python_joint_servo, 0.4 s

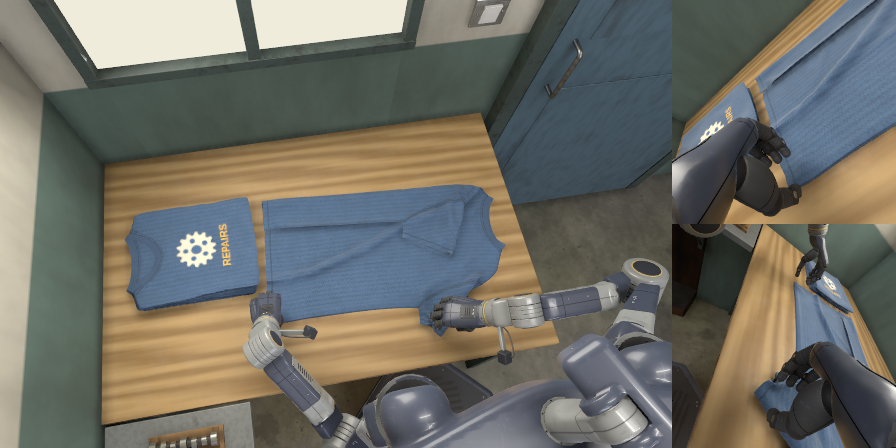R joints 43 61 -111 130 40 -59 25, 268 8 69, 0 2 -100, 35 94 2, 36, tips 15 21 125, 21 72 126, 4 72 125, -13 72 122, -28 74 110. L joints 97 24 -53 105 44 -88 -34, 377 441 50, 0 0 -100, -100 6 0, 36, tips 15 -21 124, 21 -72 125, 4 -72 125, -12 -73 121, -28 -75 109. Torso joints 519. Base. Camera 83 357 1314, 38 -8 -92, -18 -98 2
right.servo_j([0.756, 1.064, -1.932, 2.270, 0.700, -1.032, 0.438])
right.gripper.move(0.036)
right.move_thumb(0.015, 0.021, 0.125)
right.move_index(0.021, 0.072, 0.126)
right.move_middle(0.004, 0.072, 0.125)
right.move_ring(-0.013, 0.072, 0.122)
right.move_little(-0.028, 0.074, 0.110)
left.servo_j([1.692, 0.416, -0.925, 1.830, 0.768, -1.533, -0.591])
left.gripper.move(0.036)
left.move_thumb(0.015, -0.021, 0.124)
left.move_index(0.021, -0.072, 0.125)
left.move_middle(0.004, -0.072, 0.125)
left.move_ring(-0.012, -0.073, 0.121)
left.move_little(-0.028, -0.075, 0.109)
torso.move(0.519)
base.move(0.000, 0.000, 0.000)

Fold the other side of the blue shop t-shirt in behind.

right.servo_j([0.776, 0.987, -2.035, 2.225, 0.549, -1.025, 0.499])
right.move_thumb(0.015, 0.022, 0.125)
left.servo_j([1.646, 0.362, -0.860, 1.801, 0.735, -1.531, -0.672])
left.move_thumb(0.015, -0.022, 0.124)
left.move_ring(-0.013, -0.073, 0.121)
